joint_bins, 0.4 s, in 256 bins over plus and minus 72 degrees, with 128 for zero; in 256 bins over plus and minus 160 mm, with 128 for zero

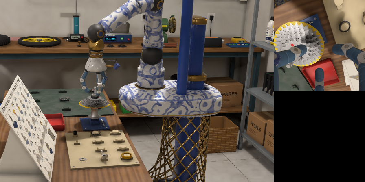R joints -82 29 -51 103 25 61 -17, 384 302 172, 0 -1 -100, 77 64 -1, 52, tips 0 -33 146, 30 17 146, -30 17 146. Torso joints 518. Base. Camera 602 2030 689, -22 -93 -28, -98 21 4

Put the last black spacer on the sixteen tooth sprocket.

133 150 138 118 145 121 135 89 128 127 128 127 127 128 128 128 129 128 128 128 128
